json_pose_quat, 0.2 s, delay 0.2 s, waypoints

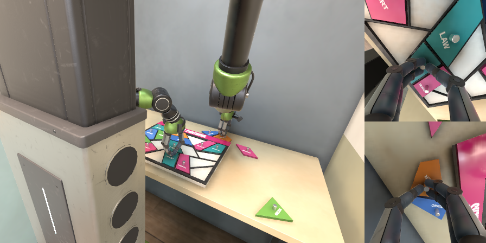R 630 -120 828, 0 0 -100, -97 23 0, 2, tips 0 -11 146, 12 7 147, -12 8 147. L 286 9 846, -9 -3 -100, 86 -51 -6, 0, tips 0 9 145, 12 -7 146, -12 -10 147. Base. Camera -284 -296 1267, 83 40 -40, 46 -88 8
{"right": {"position": [0.630, -0.120, 0.828], "rotation": [0.000, -0.619, 0.785, 0.001], "gripper": 0.002, "thumb": [0.000, -0.011, 0.146], "index": [0.012, 0.007, 0.147], "middle": [-0.012, 0.008, 0.147]}, "left": {"position": [0.286, 0.009, 0.846], "rotation": [0.009, -0.869, -0.493, 0.045], "gripper": 0.000, "thumb": [0.000, 0.009, 0.145], "index": [0.012, -0.007, 0.146], "middle": [-0.012, -0.010, 0.147]}, "base": [0.000, 0.000, 0.000]}

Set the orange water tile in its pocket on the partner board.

{"right": {"position": [0.630, -0.120, 0.827], "gripper": 0.000, "thumb": [0.000, -0.005, 0.144], "index": [0.012, 0.005, 0.145], "middle": [-0.012, 0.006, 0.145]}, "left": {"position": [0.284, 0.008, 0.842], "rotation": [0.010, -0.869, -0.493, 0.045], "thumb": [0.000, 0.006, 0.144], "index": [0.012, -0.006, 0.146], "middle": [-0.012, -0.008, 0.146]}}
